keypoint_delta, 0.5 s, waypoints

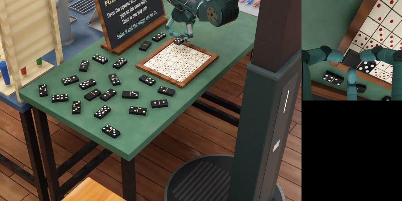R 129 1118 1741, 0 100 0, -61 0 -79, 34, tips 0 -25 136, 22 12 137, -22 13 137. Base. Camera 1168, 0 64 77, 100 0 0

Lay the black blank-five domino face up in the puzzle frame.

R495512495488501486506500509i496498498m504498498 B500500499
